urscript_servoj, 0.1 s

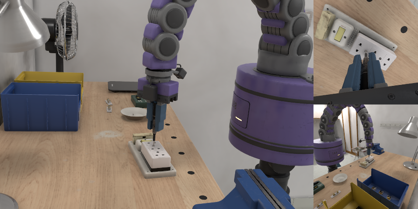R joints -21 14 -6 26 16 11 -33, 474 212 112, 0 0 -100, -75 66 0, 14. Torso joints 200. Base. Camera 617 1092 443, -15 -94 -29, -99 14 6
servoj([-0.3675, 0.2519, -0.1038, 0.4505, 0.2822, 0.1965, -0.5771])
rq_move(218)
set_torso([0.200])
set_base([0.000, 0.000, 0.0000])

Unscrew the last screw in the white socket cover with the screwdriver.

servoj([-0.4155, 0.2570, -0.0338, 0.4488, 0.0925, 0.1926, -0.9546])
rq_move(244)
set_base([0.000, 0.000, 0.0001])
